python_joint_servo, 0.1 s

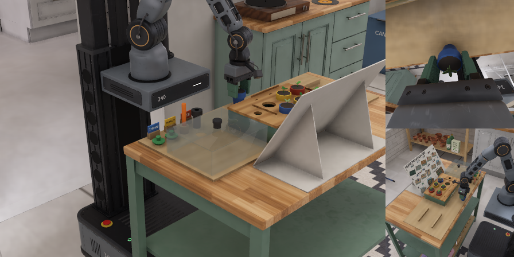R joints -21 20 127 -2 33 23, 387 106 59, -1 0 -100, 0 -100 0, 48. Torso joints 502. Camera 1665 -1309 833, -66 62 -43, 69 73 -1
arm.servo_j([-0.374, 0.357, 2.223, -0.031, 0.575, 0.398])
arm.gripper.move(0.048)
torso.move(0.502)

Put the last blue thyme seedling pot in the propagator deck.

arm.servo_j([-0.374, 0.344, 2.224, -0.031, 0.587, 0.398])
arm.gripper.move(0.039)
